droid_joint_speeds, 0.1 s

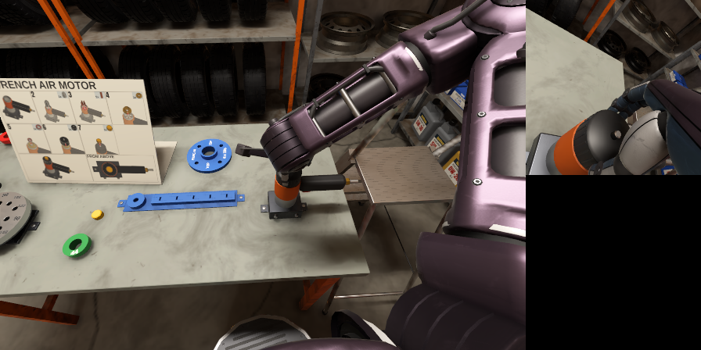R joints 121 38 -135 135 61 -81 137, 425 -171 171, 0 1 -100, 79 -62 0, 52, tips 9 7 105, 21 71 105, 6 72 105, -8 36 47, -18 35 43. Torso joints 718. Base. Camera 124 -23 582, 59 -17 -79, -28 -96 0

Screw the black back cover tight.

[0.02, 0.09, -0.03, 0.05, -0.14, 0.09, -0.17, 0.54, 0.000, 0.000, 0.000, 0.000, 0.000, 0.000, 0.000, 0.000, 0.000, 0.000, 0.000, 0.000, 0.000, 0.000, 0.000, 0.000, 0.000, 0.000, 0.00]
